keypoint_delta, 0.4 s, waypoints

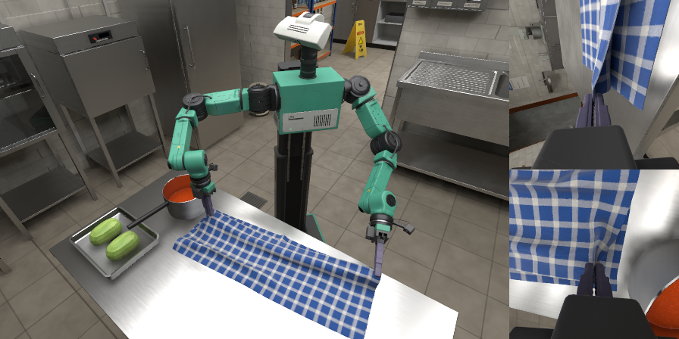R -201 776 751, 6 100 -7, -86 9 51, 2. L 329 776 484, -28 41 -87, 13 91 39, 2. Camera 831, -3 61 79, 100 4 0

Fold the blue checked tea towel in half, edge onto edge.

R524529526483502517491499512 L522525526490503507491511509
